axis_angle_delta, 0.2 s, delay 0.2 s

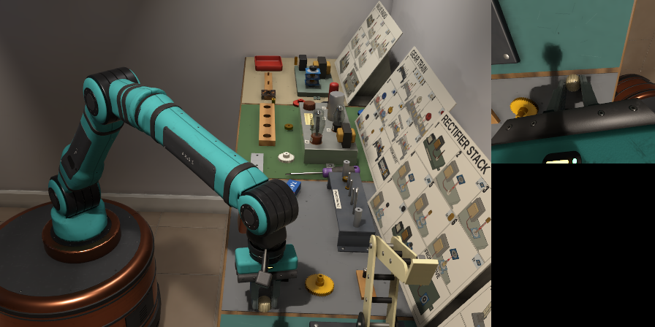R 376 -866 858, 0 0 -100, -98 22 0, 26. Camera 67 -1564 1626, 30 80 -51, 94 -35 1

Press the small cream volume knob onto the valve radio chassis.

position: 0.1 0.0 2.1; rotation: 0.73 0.69 0.02 0.1; gripper: 0.0
